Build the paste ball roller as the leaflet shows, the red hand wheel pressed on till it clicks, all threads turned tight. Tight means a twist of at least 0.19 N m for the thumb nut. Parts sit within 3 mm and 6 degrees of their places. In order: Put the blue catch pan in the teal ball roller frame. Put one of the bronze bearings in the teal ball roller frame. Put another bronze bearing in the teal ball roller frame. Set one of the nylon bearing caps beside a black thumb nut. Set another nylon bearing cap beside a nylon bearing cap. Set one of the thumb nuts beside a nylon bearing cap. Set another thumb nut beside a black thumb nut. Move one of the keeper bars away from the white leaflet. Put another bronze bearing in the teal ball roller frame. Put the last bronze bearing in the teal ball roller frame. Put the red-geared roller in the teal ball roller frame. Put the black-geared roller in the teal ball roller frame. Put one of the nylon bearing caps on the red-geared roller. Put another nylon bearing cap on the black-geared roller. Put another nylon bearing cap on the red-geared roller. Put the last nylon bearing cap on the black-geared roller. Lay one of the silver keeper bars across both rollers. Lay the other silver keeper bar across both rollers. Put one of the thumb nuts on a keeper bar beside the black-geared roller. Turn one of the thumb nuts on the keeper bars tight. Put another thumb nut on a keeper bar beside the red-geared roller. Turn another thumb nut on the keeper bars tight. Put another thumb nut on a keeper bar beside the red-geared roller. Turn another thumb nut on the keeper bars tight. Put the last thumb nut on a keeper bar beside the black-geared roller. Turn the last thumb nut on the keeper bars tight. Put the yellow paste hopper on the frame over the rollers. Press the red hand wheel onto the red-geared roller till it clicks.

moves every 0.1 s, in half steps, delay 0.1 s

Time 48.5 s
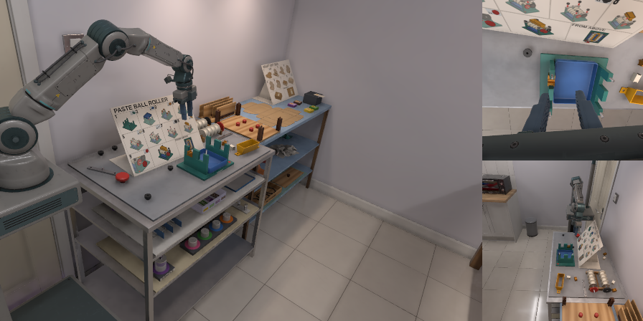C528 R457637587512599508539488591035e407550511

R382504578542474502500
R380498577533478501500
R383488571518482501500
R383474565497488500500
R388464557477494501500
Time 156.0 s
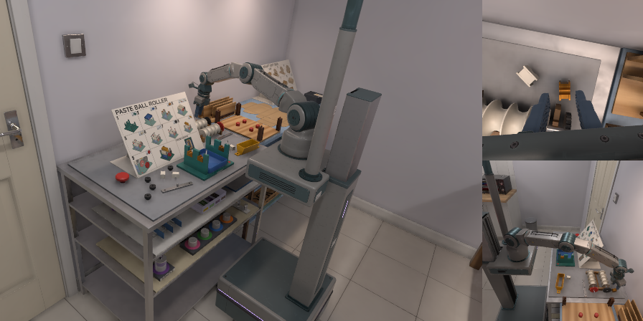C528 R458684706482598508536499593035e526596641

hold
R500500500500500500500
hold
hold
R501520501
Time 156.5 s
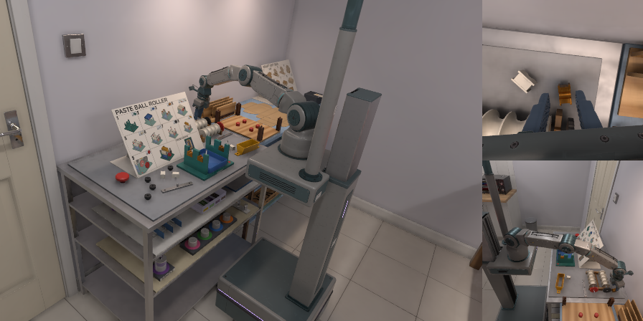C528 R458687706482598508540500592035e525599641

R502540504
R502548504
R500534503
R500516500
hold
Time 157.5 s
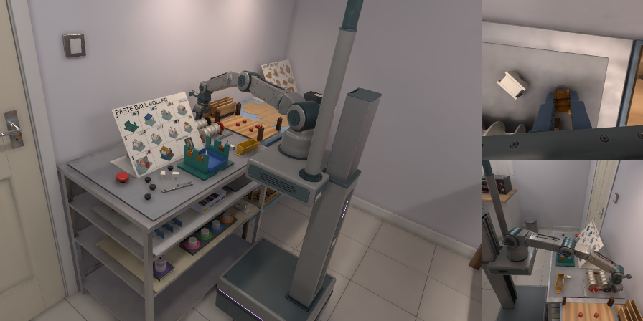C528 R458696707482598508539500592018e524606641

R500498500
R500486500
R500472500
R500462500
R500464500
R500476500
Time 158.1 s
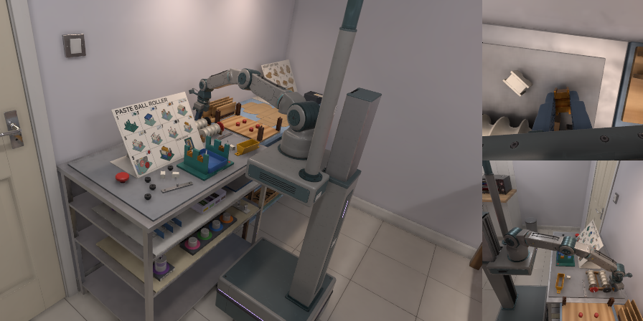C528 R458691707482598508539500592019e525603641

hold
hold
R500500500
R500496500
R493478499501488499500
R486452495504472496500
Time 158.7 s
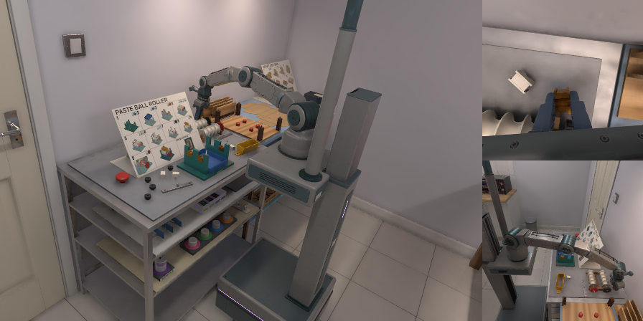C528 R458688707482598508539500592019e525601641

R480420486505450491500
R484400474507432487500
R500400450507424487500
R522416424507422487500
R545436405505428489500e552358477
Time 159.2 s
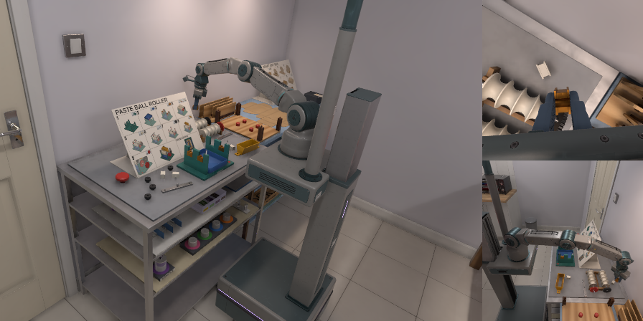C528 R455669701487599505493494600019e524590638

R558456395504434490500e561370473
R563468392503438491500e561384467
R568472391501438493500e558400462
R568472391500438492500e558412462
R571474391498436490500e556424462
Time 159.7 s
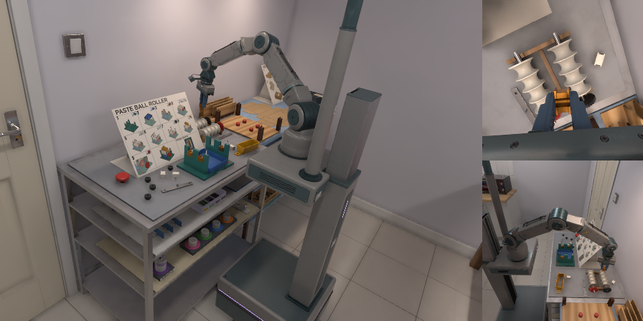C528 R469657675492600503437492578019e539557630

R569476392497436492500
R572480392497436492500
R573482393494434492500
R575482392493432490500
R573484393491432492500
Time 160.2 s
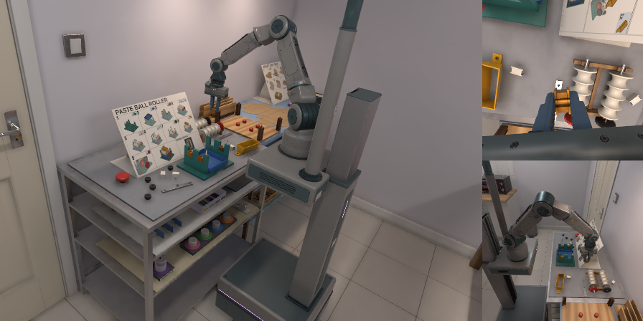C528 R488651647499600499405499530019e553540619

R575484392491432492500
R573488390488430492500
R566492392487426493500
R533512401484422493500
R489534415483422495500
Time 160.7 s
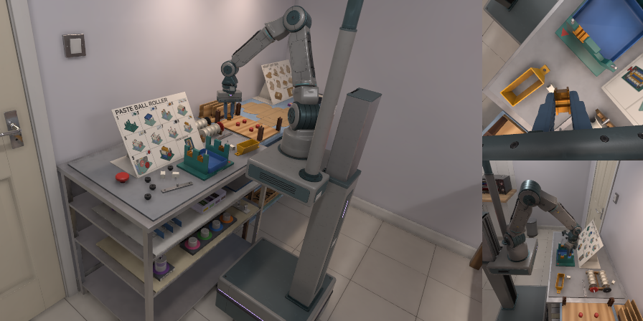C528 R507648619509599494406506467019e564529607

R440554444483432495500
R413564473486446498500
R416562490489462500500
R435554496493474502500
R463536498497486503500
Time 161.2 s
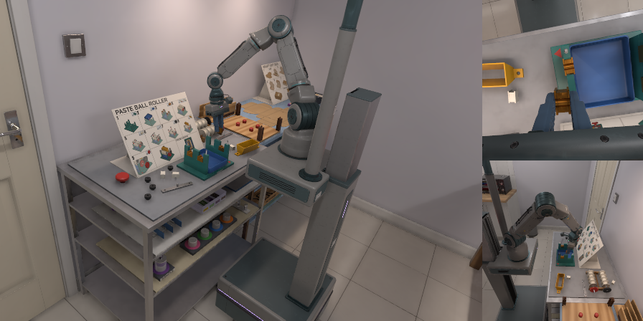C528 R494661606518598488438502422019e548543621

R484520499
R499510501
R503506500
hold
R500500500
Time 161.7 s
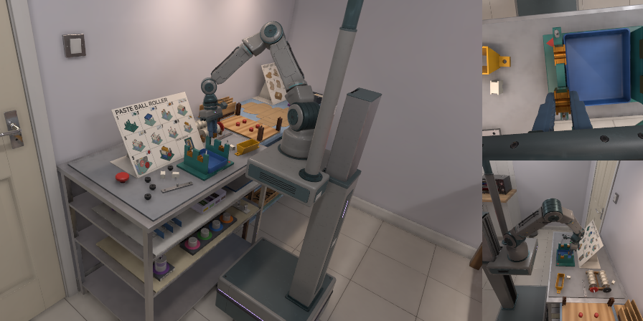C528 R489666606517598488443500418019e542549624

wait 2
R500500500
R500502500
R500506500
R500510500
R500512500
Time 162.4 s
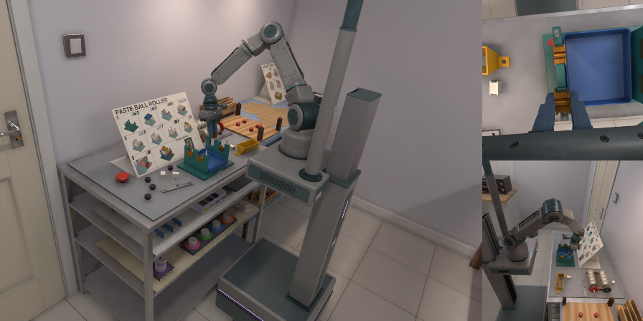C528 R489667606517598488443500418019e542549624

R500512500
R500510500
R500510500
R500512500
R500512500
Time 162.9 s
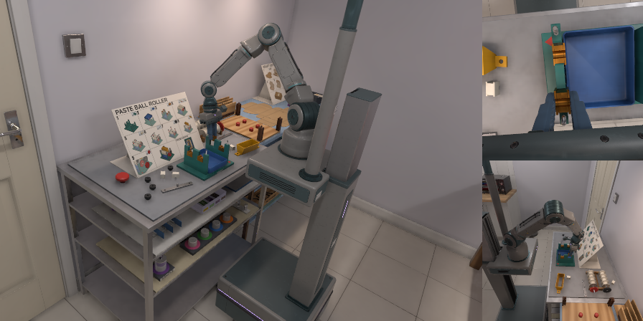C528 R489670606517598488443500418019e541551625

R500512500
R500512500
R500512500
R500510500
R500510500
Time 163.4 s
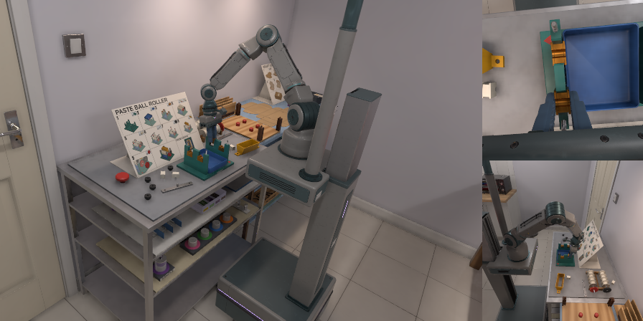C528 R489674606517598488443500418019e539553626

R500512500
R500512500
R500512500
R500510500
R500510500
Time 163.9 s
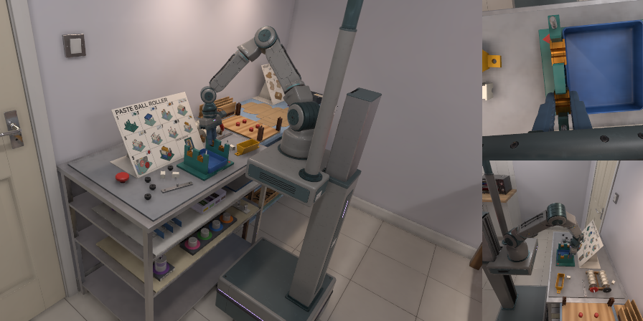C528 R489677606517598488443500418019e537555627

R500508500
hold
hold
R500502500500500500510
hold
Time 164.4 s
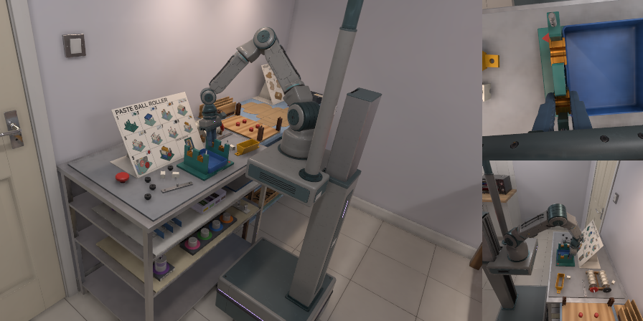C528 R489678606517598488443500418019e537556627

hold
hold
R500496500
R500476500
R500450500500502500500
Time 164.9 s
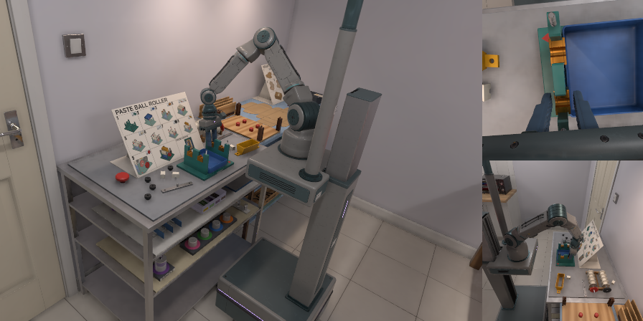C528 R489678606517598488443500418029e537556627

R501418501503512500500
R500402506507528498500
R495412534511552500500
R491440571516572501530
R490484604516580501500
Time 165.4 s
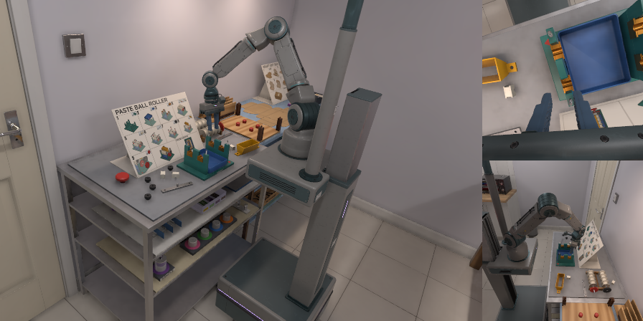C528 R488658610514599490423505436029e546543620

R488522621516580501500
R486544625513576501500
R487546628511574503500
R488546626513574504500
R488548626511574505500
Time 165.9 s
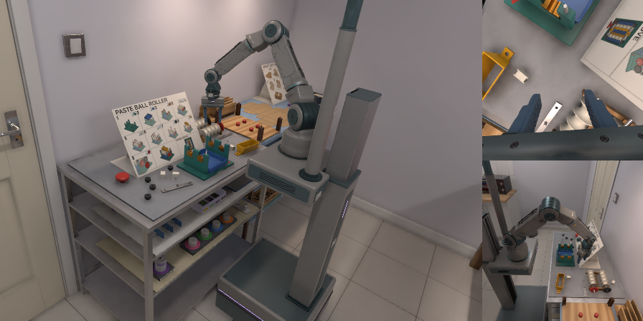C528 R485664641507600494400507502059e545547624

R485548624510572507500
R488546618509570505500
R491544588507552504500
R494542553504532504500
R496526524503514503500
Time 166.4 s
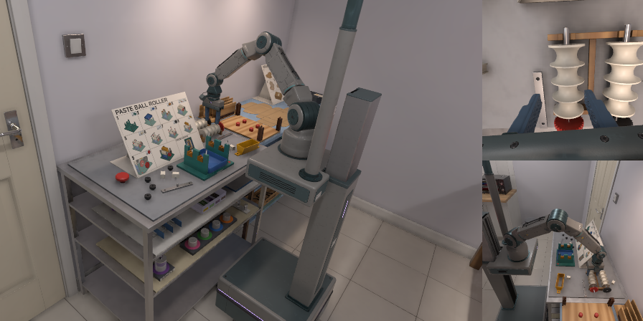C528 R483676669501600499417502556059e540560633

hold
R500500500
hold
R500504500
R500518500
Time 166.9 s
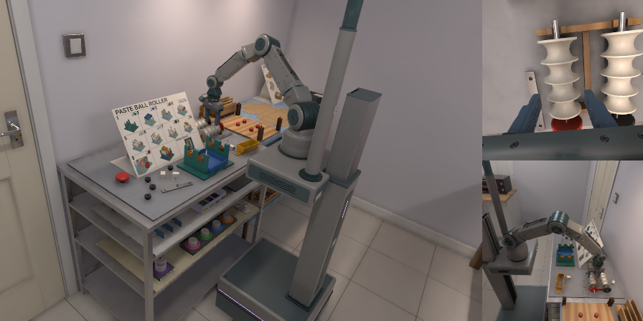C528 R482678671500600500419500559059e539563634

R500536497500498500500
R500552497
R499556499500498500500
R499546499
R500530500
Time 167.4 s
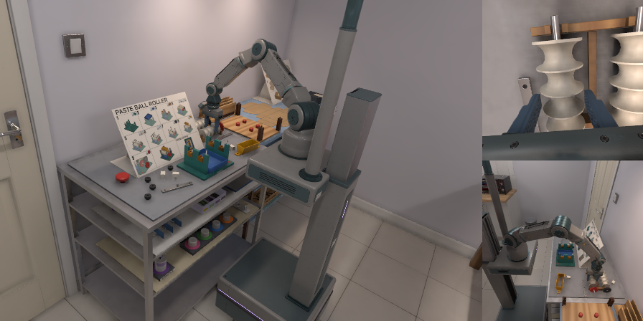C528 R482689670501600500418501558059e536569636

R501514501
hold
hold
R500500500500500500460
R500500500500500500460
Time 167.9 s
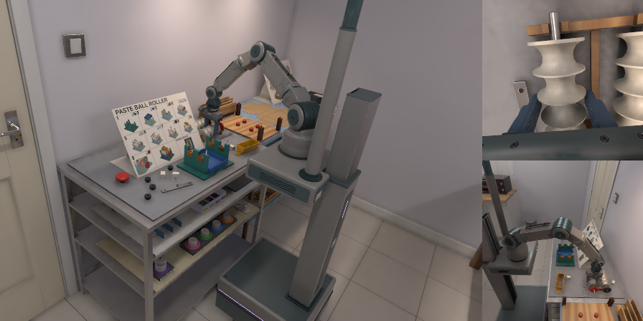C528 R482692671500600500418501558059e535571637

R500500500500500500460
R500498500500500500460
R500498500500500500460
R500498500500500500460
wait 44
R500496500
R500478500
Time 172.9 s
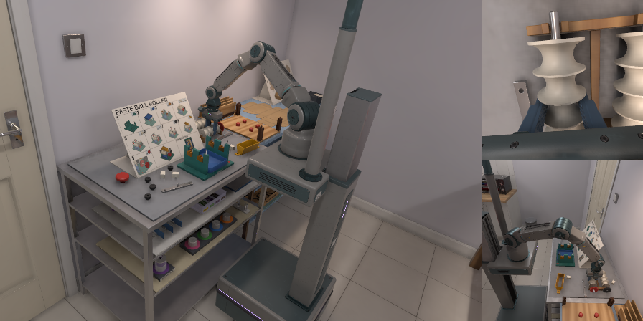C528 R482692671501600500418501558041e535571637

R500456500
R500442500
R501444499
R500464497
hold
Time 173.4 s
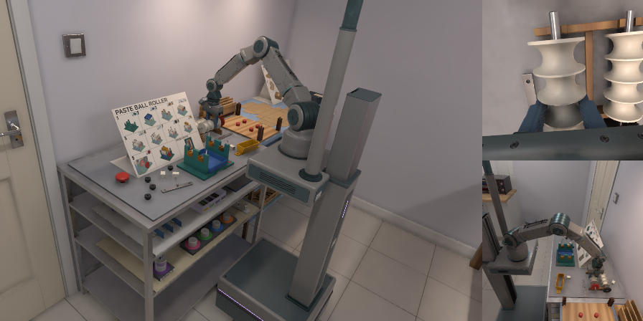C528 R482681671501600500418500558041e538565635

hold
hold
hold
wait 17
R500470500
R500440500
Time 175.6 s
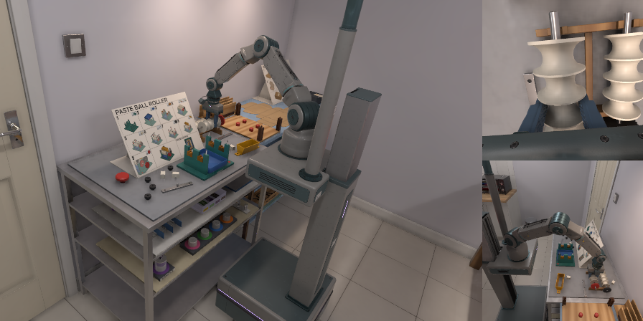C528 R482681670501600500418501558041e538564635

R501402496
R504384484
R504386452
R510410416
R514452384
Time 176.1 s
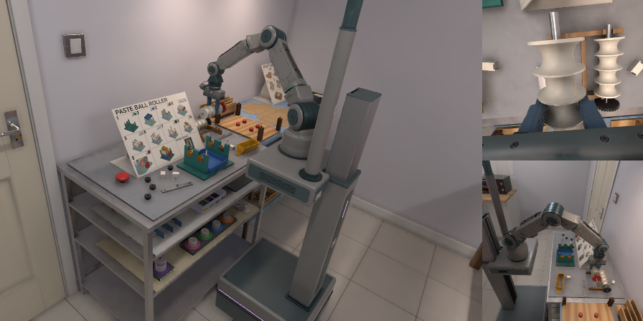C528 R483658667500600500418500558041e544551627

R516484369
R519504364
R517506362
R517506362
R517506365
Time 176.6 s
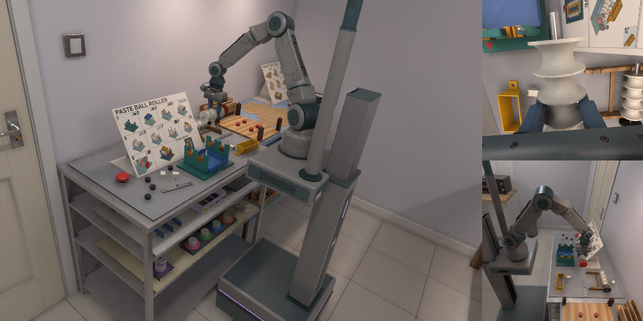C528 R487654630500600500418500558041e547534606

R517506365
R517506365
R518508371
R516514381
R513524411
